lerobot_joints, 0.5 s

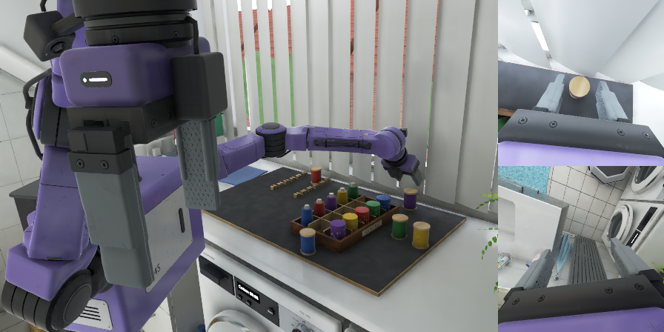R joints 162 -8 -52 59 87 -154 25, 404 -409 494, 0 0 -100, 0 100 0, 94. L joints 103 65 72 64 -99 -80 -89, 619 658 122, 33 59 -74, 87 -49 0, 53. Torso joints 740. Base. Camera 546 -631 622, -32 89 -33, 95 31 -7
{"right_j1.pos": 162.1, "right_j2.pos": -8.4, "right_j3.pos": -52.3, "right_j4.pos": 58.7, "right_j5.pos": 86.6, "right_j6.pos": -154.2, "right_j7.pos": 24.6, "right_grip.pos": 100, "left_j1.pos": 102.8, "left_j2.pos": 64.8, "left_j3.pos": 72.5, "left_j4.pos": 64.4, "left_j5.pos": -99.1, "left_j6.pos": -80.1, "left_j7.pos": -88.7, "left_grip.pos": 57, "t1.pos": 740.4, "forward.pos": 0.0, "left.pos": 0.0, "turn_left.pos": 0.0}

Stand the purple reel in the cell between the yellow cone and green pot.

{"right_j1.pos": 162.1, "right_j2.pos": -8.4, "right_j3.pos": -52.3, "right_j4.pos": 58.7, "right_j5.pos": 86.6, "right_j6.pos": -154.2, "right_j7.pos": 24.7, "right_grip.pos": 100, "left_j1.pos": 102.1, "left_j2.pos": 62.8, "left_j3.pos": 72.0, "left_j4.pos": 60.2, "left_j5.pos": -99.9, "left_j6.pos": -77.4, "left_j7.pos": -90.3, "left_grip.pos": 57, "t1.pos": 740.4, "forward.pos": 0.0, "left.pos": 0.0, "turn_left.pos": 0.0}
